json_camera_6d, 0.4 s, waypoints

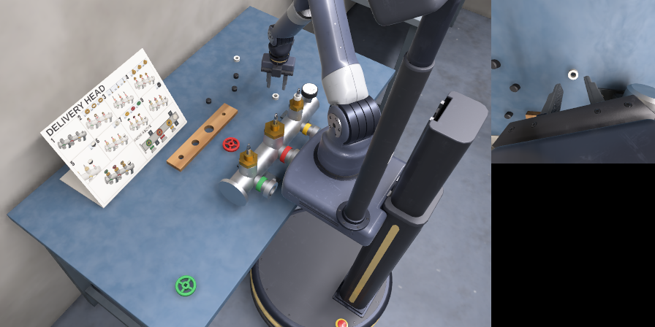R 111 -283 1632, -1 59 81, 98 17 -11, 44. Base. Camera 2026, 2 -58 -81
{"arm": {"position": [0.111, -0.283, 1.632], "rotation": [0.197, -0.791, 0.579, 0.980, 0.165, -0.109], "gripper": 0.044}, "base": [0.000, 0.000, 0.000]}

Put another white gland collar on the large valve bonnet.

{"arm": {"position": [0.110, -0.251, 1.675], "rotation": [0.186, -0.794, 0.579, 0.982, 0.162, -0.094], "gripper": 0.044}, "base": [0.000, 0.000, 0.000]}
